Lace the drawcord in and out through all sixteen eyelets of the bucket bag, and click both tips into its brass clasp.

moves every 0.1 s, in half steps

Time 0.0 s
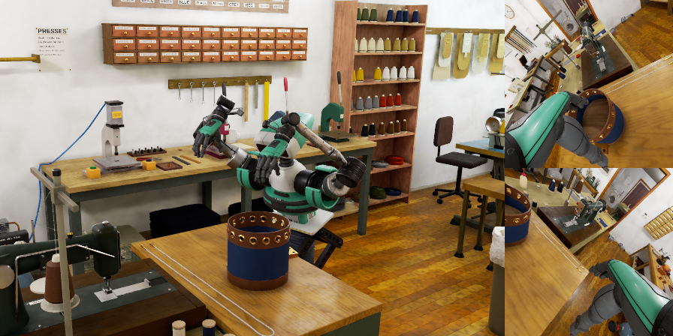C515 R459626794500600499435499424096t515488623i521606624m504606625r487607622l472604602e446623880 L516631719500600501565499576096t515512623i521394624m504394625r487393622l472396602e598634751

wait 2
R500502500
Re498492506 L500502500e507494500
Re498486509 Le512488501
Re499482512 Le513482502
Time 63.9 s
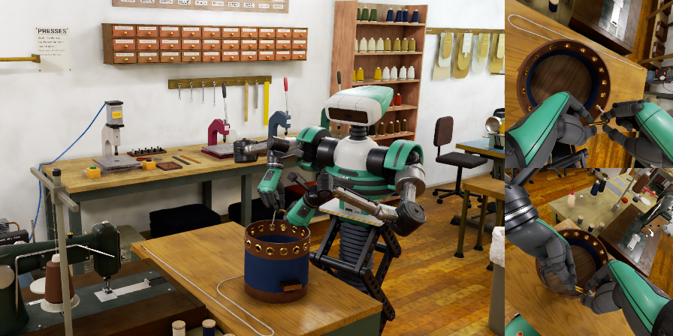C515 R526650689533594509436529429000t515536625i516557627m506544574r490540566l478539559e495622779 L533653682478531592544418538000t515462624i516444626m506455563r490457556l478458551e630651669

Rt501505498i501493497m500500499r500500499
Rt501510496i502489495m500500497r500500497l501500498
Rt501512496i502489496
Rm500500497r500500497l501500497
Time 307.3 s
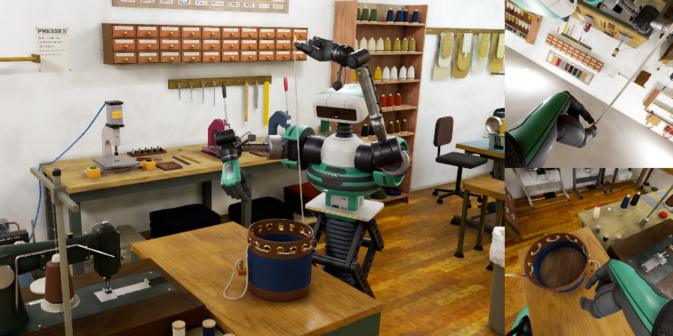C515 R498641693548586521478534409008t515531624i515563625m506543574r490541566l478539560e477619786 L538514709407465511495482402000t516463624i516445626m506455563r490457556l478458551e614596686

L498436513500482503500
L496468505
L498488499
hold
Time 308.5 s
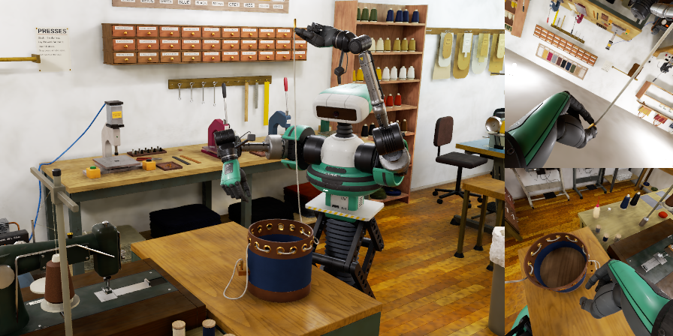C515 R498641693548585521478534409008t515531624i515563625m506543574r490541566l478539560e477619787 L538502711407464502505482402000t515464624i516445626m506456567r490458559l478460554e615588689

hold
hold
hold
L500498500
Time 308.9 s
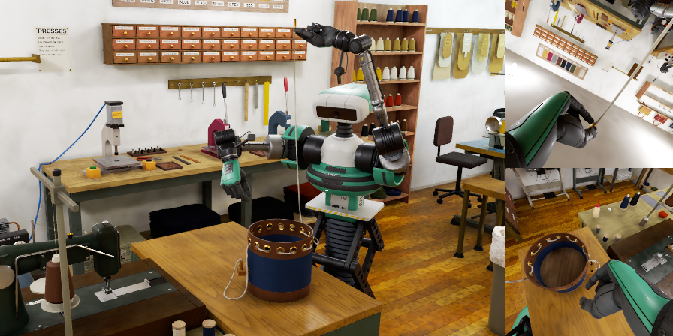C515 R498641693548585521478534409008t515531624i515563625m506543574r490541566l478539560e477619787 L538502711407464502505482402000t515464624i516445626m506456567r490458559l478460554e615588689

L500494503
L500490503
L500488503
L499488504
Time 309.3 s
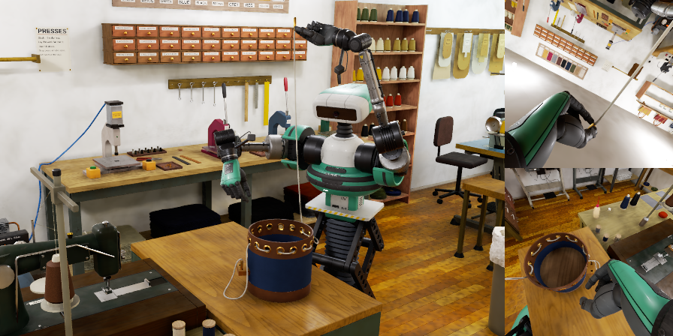C515 R498641693548585521478534409008t515531624i515563625m506543574r490541566l478539560e477619787 L537501711407464502505482402000t515464624i516445626m506456567r490458559l478460554e615586690

L499490504
L499490502
L499490502
L500488503
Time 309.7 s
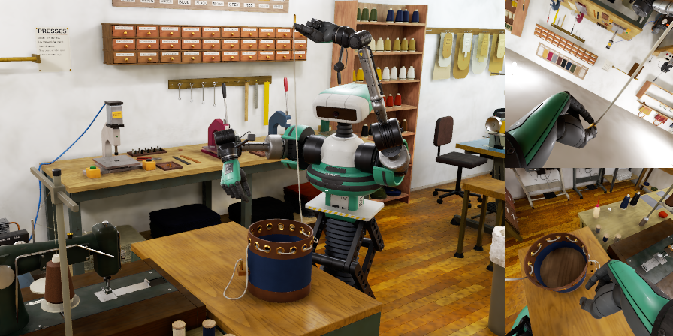C515 R498641693548585521478534409008t515531624i515563625m506543574r490541566l478539560e477619787 L537499711407464502505482402000t515464624i516445626m506456567r490458559l478460554e614584692

L502488504
L500490503
L500490503
L500488503
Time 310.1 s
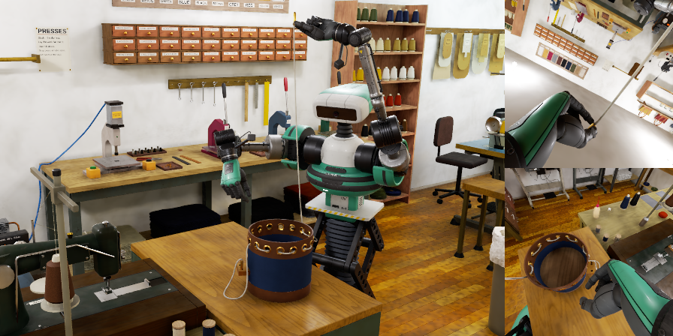C515 R498641693548585521478534409008t515531624i515563625m506543574r490541566l478539560e477619787 L537497712407464502505482402000t515464624i516445626m506456567r490458559l478460554e614582694

L499488502
L499490502
L500490503
L500488503
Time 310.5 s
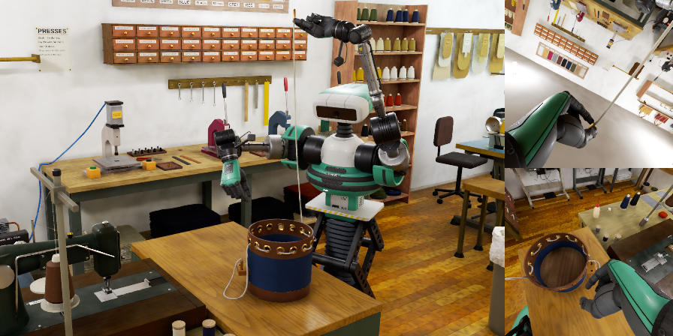C515 R498641693548585521478534409008t515531624i515563625m506543574r490541566l478539560e477619787 L537494712407464502505482402000t515464624i516445626m506456567r490458559l478460554e613580696

L502488501
L500490503
L500490503
L500490503
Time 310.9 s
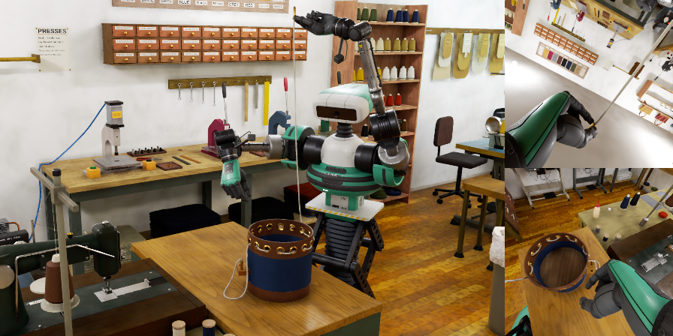C515 R498641693548585521478534409008t515531624i515563625m506543574r490541566l478539560e477619787 L537492712407464502505482402000t515464624i516445626m506456567r490458559l478460554e613578698

L500490503
L500488503
L500488503
L499490502
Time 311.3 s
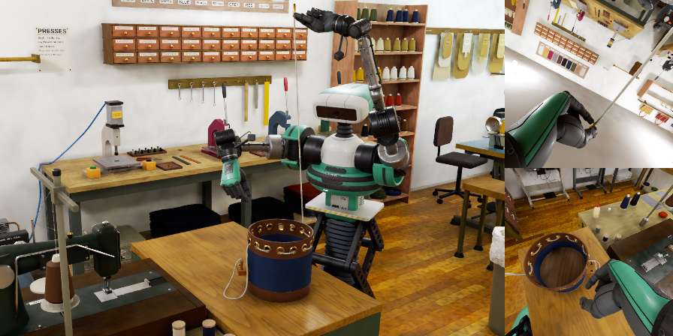C515 R498641693548585521478534409008t515531624i515563625m506543574r490541566l478539560e477619787 L537490713407464502505482402000t515464624i516445626m506456567r490458559l478460554e613575700

L499490502
L500488503
L500488503
L500488503
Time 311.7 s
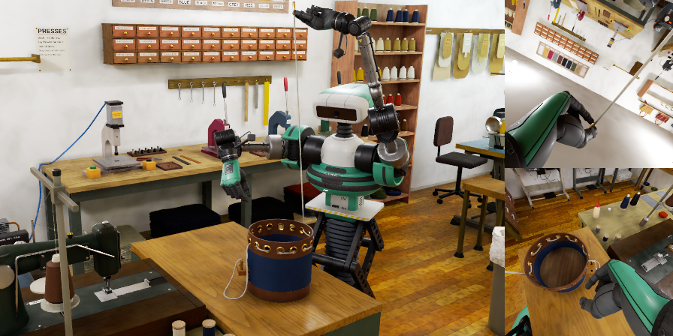C515 R498641693548585521478534409008t515531624i515563625m506543574r490541566l478539560e477619787 L537488713407464502505482402000t516464624i516445626m506456567r490458559l478460554e613573702

L500488503
L500490503
L500502503t499495499i501505498
L500508500t500498500i501503499l501500500
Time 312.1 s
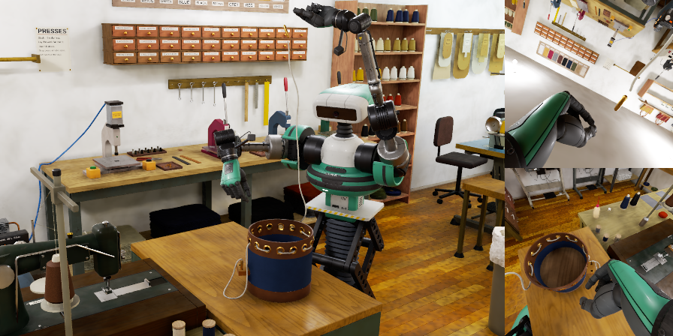C515 R498641694548586521478534409008t515531624i515563625m506543574r490541566l478539560e477619787 L537487714407464502505482402000t516461623i517448625m506456567r490458559l478460554e613571704

hold
hold
Li500503499
hold
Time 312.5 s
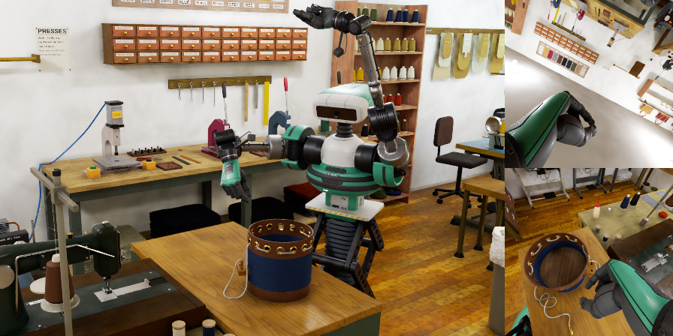C515 R498641693548585521478534409008t515531624i515563625m506543574r490541566l478539560e477619787 L537487713407464502505482402000t516461624i517449625m506456567r490458559l479460554e613572703

Lt500497499i500504499
Lt500500501i500499501m500501507r500502507l500501506
Lt500498501i500500501
Lt500497501
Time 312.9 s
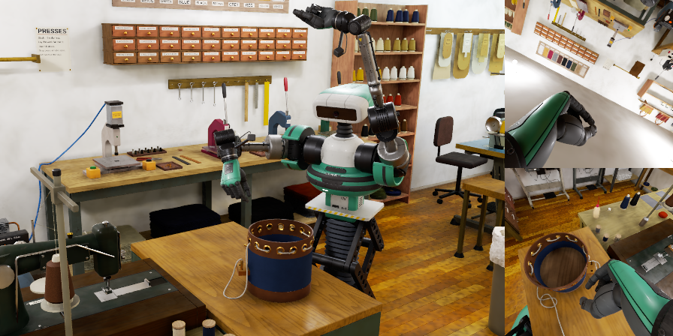C515 R498641693548585521478534409008t515531624i515563625m506543574r490541566l478539560e477619787 L537487713407464502505482402000t515462624i517448626m506457572r490460565l479461558e612572703

Lt500495500
Lt500495498i501506498r500500499l501500500
Lt500491497i501510497m500500498r500500497l501500497
Lt500495498i501506498m500500497
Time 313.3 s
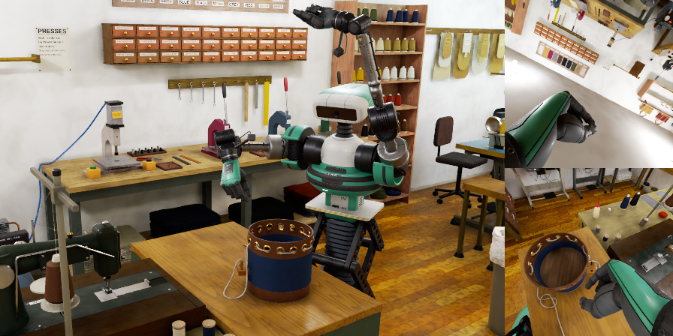C515 R498641693548585521478534409008t515531624i515563625m506543574r490541566l478539560e477619787 L537487713407464502505482402000t515460625i517448626m506457574r490460566l479461560e612572703

Lm500500497r500500497
Lm500500497r500499498l500499498
Lm500500497r500499498
Lr500499498l500499498
